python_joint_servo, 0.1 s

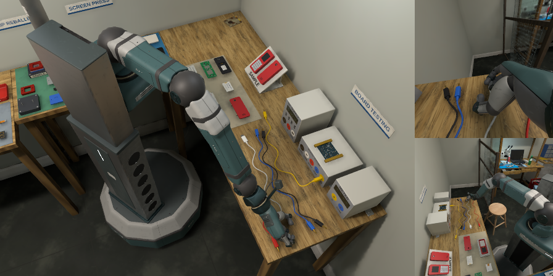R joints 97 77 69 -20 66, 6 -758 807, 48 -57 -67, -80 -59 -8, 17, tips 17 25 106, 17 69 107, 6 44 75. Torso joints 691. Base. Camera -453 -775 1908, 44 35 -83, 60 -80 -2
arm.servo_j([1.691, 1.342, 1.199, -0.349, 1.146])
arm.gripper.move(0.017)
arm.move_thumb(0.017, 0.025, 0.106)
arm.move_index(0.017, 0.069, 0.107)
arm.move_middle(0.006, 0.044, 0.075)
torso.move(0.691)
base.move(0.000, 0.000, 0.000)

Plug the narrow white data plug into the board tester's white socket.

arm.servo_j([1.672, 1.353, 1.216, -0.409, 1.103])
arm.move_index(0.017, 0.069, 0.108)
